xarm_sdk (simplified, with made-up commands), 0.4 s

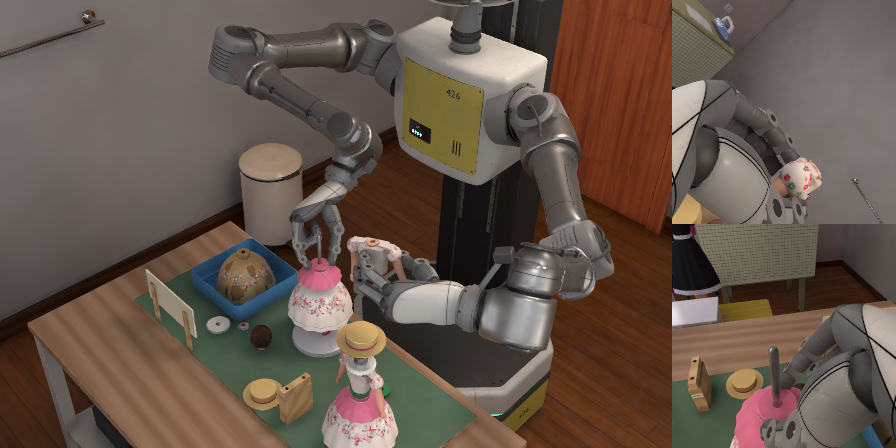R 601 109 202, 30 48 -82, 85 -52 1, 16, tips 15 29 134, 17 74 135, 7 49 67, -12 46 60. L 724 363 424, -30 -95 -7, -96 30 0, 24, tips 15 -28 134, 26 -68 135, 7 -70 135, -11 -47 60. Base. Camera 1463 1016 1239, -56 -56 -61, -70 71 -1
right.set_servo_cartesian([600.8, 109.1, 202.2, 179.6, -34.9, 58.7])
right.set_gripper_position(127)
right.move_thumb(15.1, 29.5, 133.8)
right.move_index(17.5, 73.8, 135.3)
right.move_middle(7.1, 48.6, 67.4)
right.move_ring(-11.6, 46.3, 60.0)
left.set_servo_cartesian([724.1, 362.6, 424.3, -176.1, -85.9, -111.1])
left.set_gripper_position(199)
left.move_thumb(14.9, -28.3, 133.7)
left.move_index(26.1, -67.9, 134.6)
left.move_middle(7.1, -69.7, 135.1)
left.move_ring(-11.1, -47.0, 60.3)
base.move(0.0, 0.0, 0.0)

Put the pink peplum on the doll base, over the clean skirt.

right.set_servo_cartesian([601.1, 109.2, 184.4, 179.5, -34.8, 58.7])
right.set_gripper_position(0)
right.move_thumb(18.1, 50.4, 127.8)
right.move_index(19.8, 52.8, 129.1)
right.move_middle(7.1, 48.3, 67.7)
right.move_ring(-11.1, 46.1, 60.2)
left.set_servo_cartesian([724.0, 362.9, 424.4, -175.8, -85.9, -111.5])
left.set_gripper_position(76)
left.move_thumb(7.9, -46.3, 128.7)
left.move_index(25.2, -63.8, 133.5)
left.move_middle(6.5, -58.5, 130.3)
left.move_ring(-11.1, -46.4, 60.2)
base.move(0.0, 0.1, 0.0)
